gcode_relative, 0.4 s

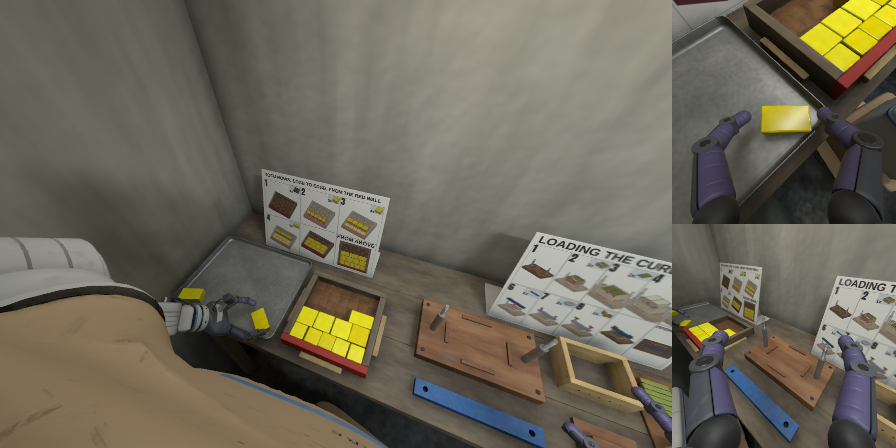R 359 -274 260, 63 77 -14, 77 -63 -1, 126, tips 0 -74 146, 0 74 147. L 215 403 50, 62 -34 -71, -48 -88 0, 78, tips 0 47 146, 0 -47 147. Base. Head 33 45. Camera 80 45 731, 59 39 -71, 55 -84 0

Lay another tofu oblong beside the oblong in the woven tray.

T2 G91 G1 X4.3 Y5.5 Z-10.2 A-0.1 B0.0 C-0.5 S77.9
